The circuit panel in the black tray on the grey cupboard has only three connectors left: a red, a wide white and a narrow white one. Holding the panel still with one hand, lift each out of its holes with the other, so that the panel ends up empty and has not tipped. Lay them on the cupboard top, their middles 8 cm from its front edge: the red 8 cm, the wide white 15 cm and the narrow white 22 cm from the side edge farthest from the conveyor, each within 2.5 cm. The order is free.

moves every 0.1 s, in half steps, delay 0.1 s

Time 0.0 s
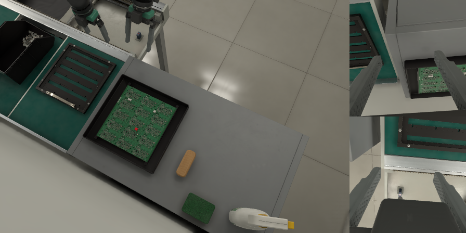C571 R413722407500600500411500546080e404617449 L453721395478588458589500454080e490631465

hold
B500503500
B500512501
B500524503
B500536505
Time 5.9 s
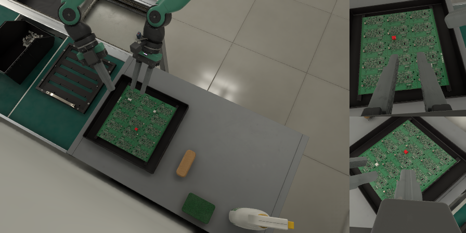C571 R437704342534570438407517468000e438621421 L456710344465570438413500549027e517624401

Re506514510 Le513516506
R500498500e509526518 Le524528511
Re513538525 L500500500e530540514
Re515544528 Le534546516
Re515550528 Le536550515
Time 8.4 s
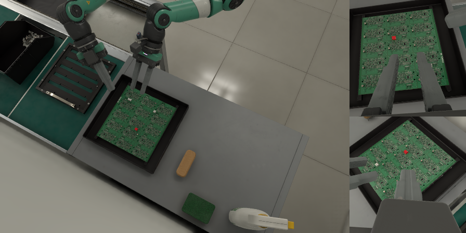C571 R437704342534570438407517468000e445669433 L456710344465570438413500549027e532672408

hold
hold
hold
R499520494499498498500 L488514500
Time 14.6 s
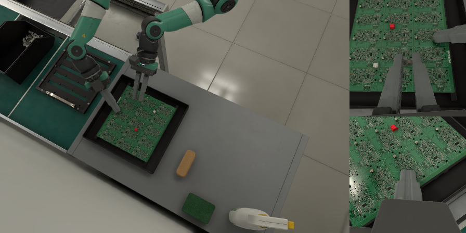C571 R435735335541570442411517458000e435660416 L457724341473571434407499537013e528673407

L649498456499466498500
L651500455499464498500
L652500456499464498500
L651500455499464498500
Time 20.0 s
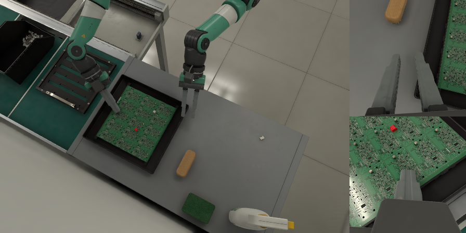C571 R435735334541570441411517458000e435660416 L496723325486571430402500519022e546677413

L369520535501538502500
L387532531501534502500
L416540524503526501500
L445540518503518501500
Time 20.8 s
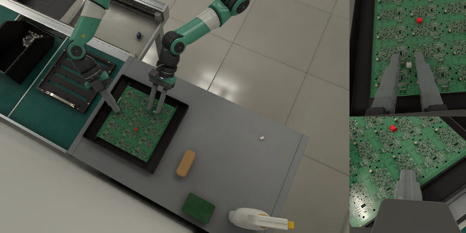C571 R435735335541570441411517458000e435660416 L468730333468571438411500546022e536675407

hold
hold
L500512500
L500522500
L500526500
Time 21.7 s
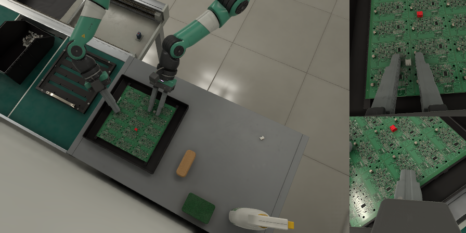C571 R435735335541570441411517458000e435660416 L468735333468571437411500546022e535675406

hold
hold
L501502502500500500484
hold
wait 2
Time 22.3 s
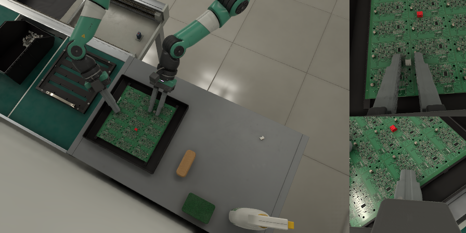C571 R435735335541570441411517458000e435660416 L468735333467571437411500546012e536675406

hold
hold
L501502502500500500497
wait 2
L501500502
L501498502
L501494502
L500490500
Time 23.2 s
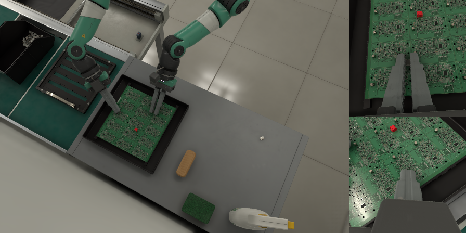C571 R435735334541570441411517458000e435660416 L468735333467571437411500546007e536675406

L500486500
L500484500
L501486502
L501492502
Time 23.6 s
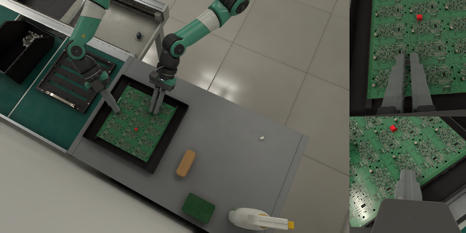C571 R435735335541570441411517458000e435660416 L468732333467571437411500546007e536675407

hold
hold
hold
L512482497500496500500
L527464495500492500500
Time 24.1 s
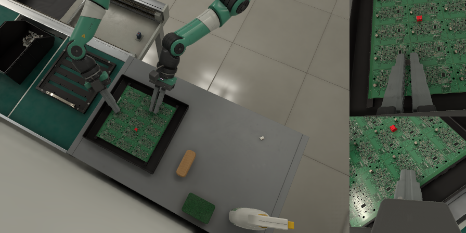C571 R435735335541570441411517458000e435660416 L468732333467571437411500546007e536675407

L559452489500482500500
L588450482500474500500
L615464477500468500500
L632478474500462500500
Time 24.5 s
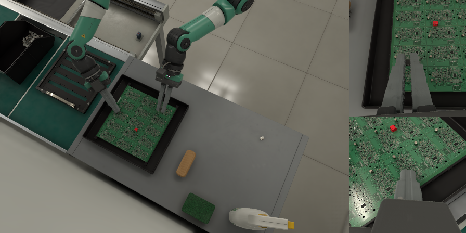C571 R435735335541570441411517458000e435660416 L477724331473571434407499537007e540676409

L640490471499460498500
L645496471499458498500
L646498470499458498500
L647500471499458498500
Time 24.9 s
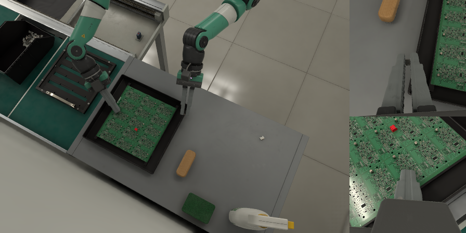C571 R435735335541570441411517458000e435660416 L499722326488571430401499517007e547677413

L647500471499456498500
L647502471500456500500
L646504472500458500500
L641506473499458498500
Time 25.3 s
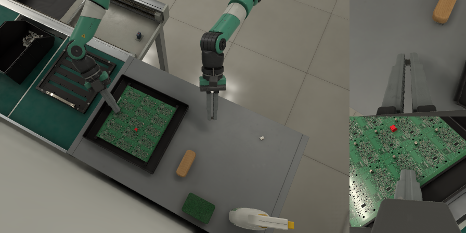C571 R435735335541570441411517458000e435660416 L523722321504571430400499493007e550677417

L633518475499462498500
L618532478499466498500
L591552483501474497500
L564566488501482497500
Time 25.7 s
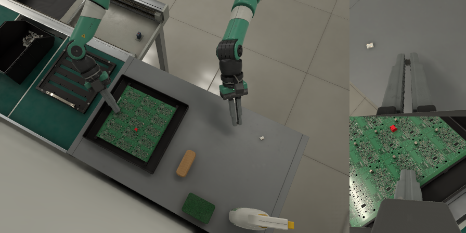C571 R435735335541570441411517458000e435660416 L543726317518571432404499474007e551677417

L536568494500488500500
L519560497
L509540499
hold
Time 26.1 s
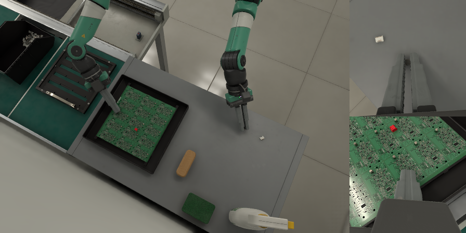C571 R435735335541570441411517458000e435660416 L549736316523571433406500467007e550677415

hold
L501504502
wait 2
L501502502502500499516
hold
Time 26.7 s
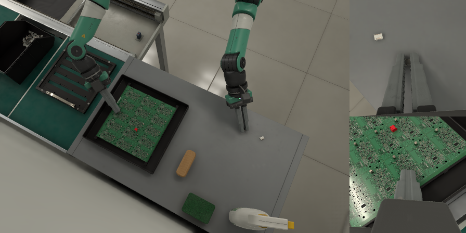C571 R435735334541570441411517458000e435660416 L550737316523571433406499467007e550677414

hold
hold
hold
hold
L498488501
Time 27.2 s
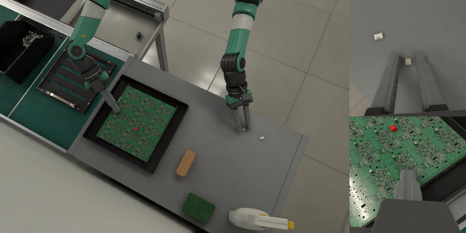C571 R435735335541570441411517458000e435660416 L550738316523571434406500467023e550677414

L497470502
L487448501500504500500
L469428500500508500500
L442426498500514500500
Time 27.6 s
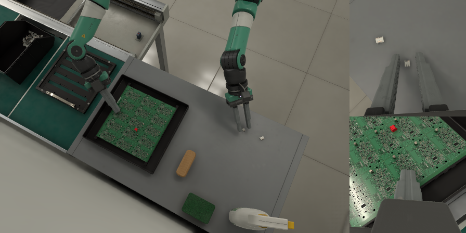C571 R435735335541570441411517458000e435660416 L549732316523571433405500468023e550677415

L410440500500522500500
L384462500500528500500
L368480500498532501500
L358492499498534501500
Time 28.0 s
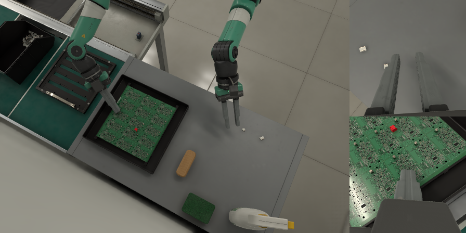C571 R435735335541570441411517458000e435660416 L534723316515571431402500479023e549677414

L355498502500534500500
L352500501500536500500
L352500501500536500500
L352500501500536500500
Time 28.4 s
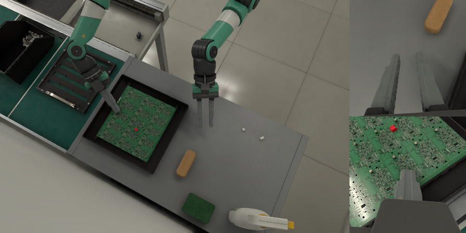C571 R435735334541570441411517458000e435660416 L511722316502570429400501498023e546677410

L352500501501536502500
L352502501501536502500
L352502501501538502500
L353502503498538501500
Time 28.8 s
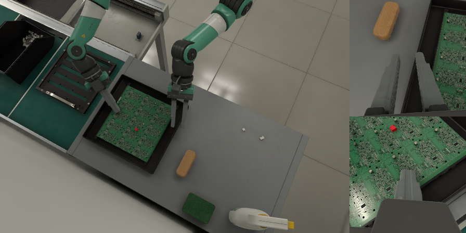C571 R435735334541570441411517458000e435660416 L488723316488571430401501517023e538675403

L355504502498536501500
L362510502500534500500
L373522502501532502500
L395534502501526502500
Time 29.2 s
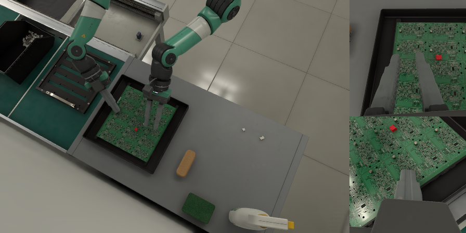C571 R435735334541570441411517458000e435660416 L464723316475570433407501536023e527671397

L424542503501520502500
L454536503
L478524502
hold
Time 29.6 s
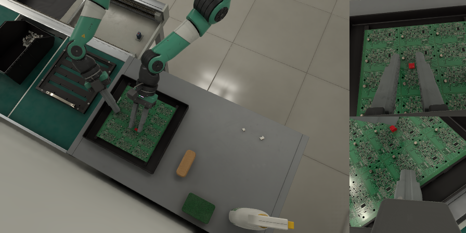C571 R435735334541570441411517458000e435660416 L452729316468570436411500545023e517664391

hold
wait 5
L503500501
hold
hold
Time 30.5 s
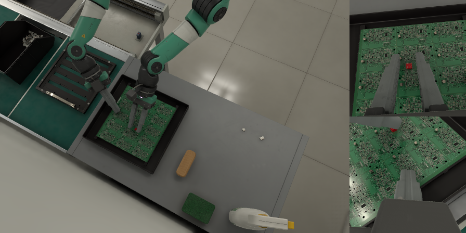C571 R435735335541570441411517458000e435660416 L452730316468570437411500546023e516663390

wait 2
L500512500
L501524502
L501528502
L501526502
